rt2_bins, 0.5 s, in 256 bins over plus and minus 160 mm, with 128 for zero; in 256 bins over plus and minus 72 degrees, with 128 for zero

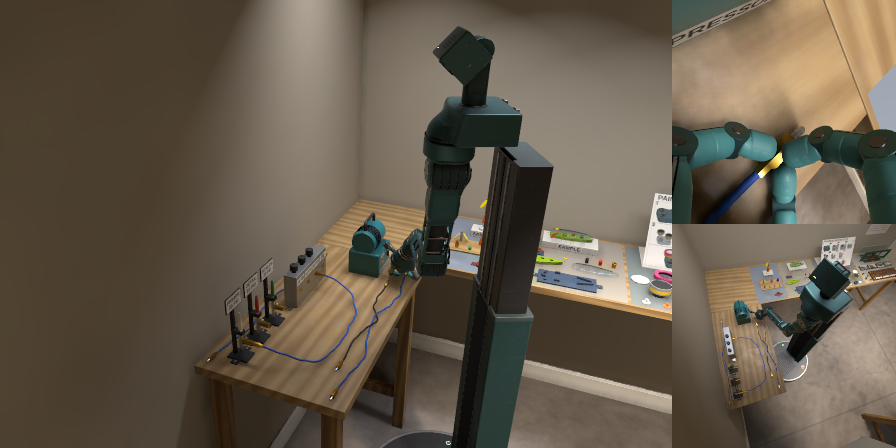R 76 -479 848, -24 -55 -80, -95 -3 31, 9, tips 0 -15 136, 7 4 134, -14 8 136. Base. Camera 418 1358 1930, -3 -90 -43, -100 3 1

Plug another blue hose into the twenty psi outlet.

0 129 129 151 127 128 129 255 128 130 127 127 127 128 130 126 126 128 128 128
